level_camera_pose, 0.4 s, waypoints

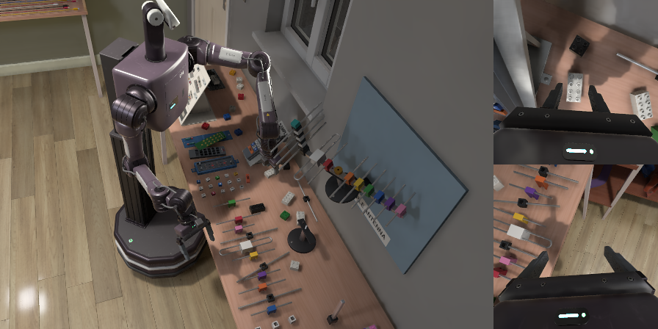R -56 1340 822, 34 88 -34, -71 0 -71, 110. L 247 1402 1302, 22 96 16, 58 0 -82, 50. Base. Camera 1448, 6 73 68, 100 -9 0
R486835455534588466429500429110 L562851576522596516558500418050 B500500500

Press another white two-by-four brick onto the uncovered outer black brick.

L562857576522596516558500418050
